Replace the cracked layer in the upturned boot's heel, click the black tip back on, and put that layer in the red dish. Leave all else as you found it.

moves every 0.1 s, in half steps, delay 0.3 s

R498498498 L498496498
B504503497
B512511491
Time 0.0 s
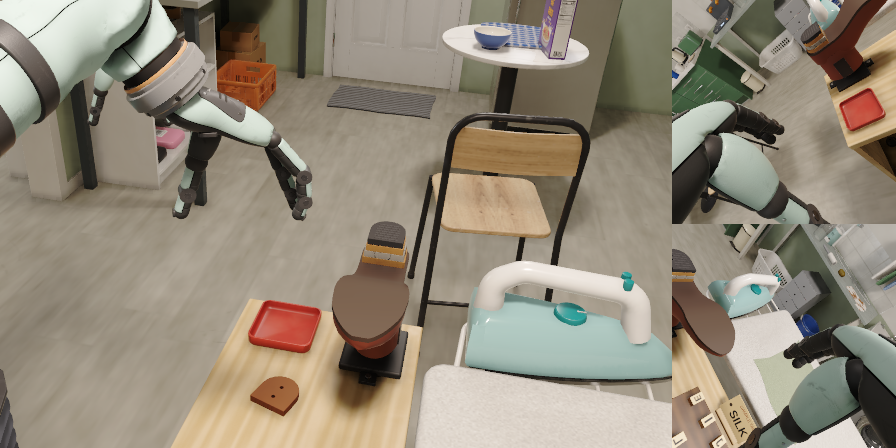C530 R483573382500600500598500518080t513490603i518589604m503590605e425558319 L435592475500600500402500482081t513510603i518411604m503410605e383581531

B524522482
R505500511 B534530475
B539534471
B540535470
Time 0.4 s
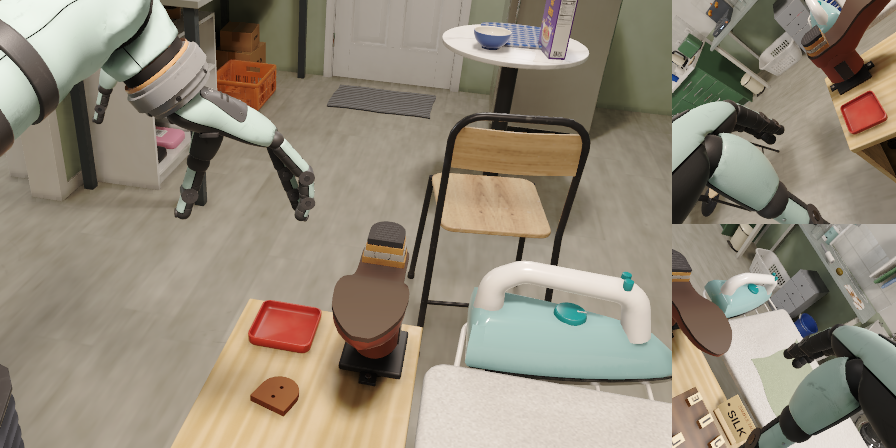C530 R486573382500600501599500515080t513490603i518589604m503590605e427558322 L440591476500600501401500485081t513510603i518411604m503410605e391581536

B537533473
B529526478
B519517486
hold
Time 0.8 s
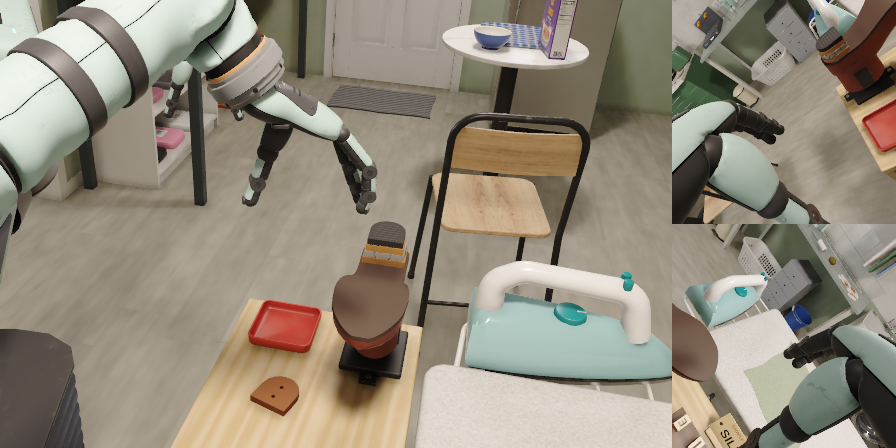C530 R501574390499600500600501506080t513490603i518589604m503590605e434558333 L463593487499600500400499494081t513510603i518411604m503410605e417581548

hold
hold
hold
hold
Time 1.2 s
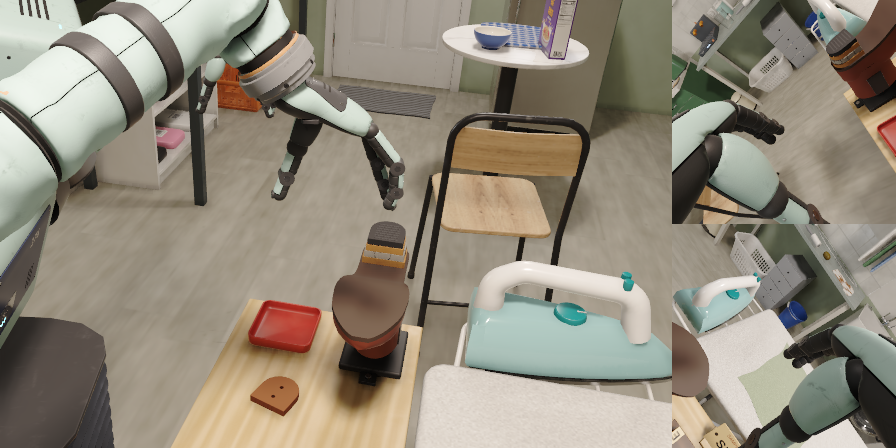C530 R503573390500600500600500504080t513490603i518589604m503590605e435558335 L468592488500600500400500496081t513510603i518411604m503410605e424580551

hold
R500498500
hold
hold
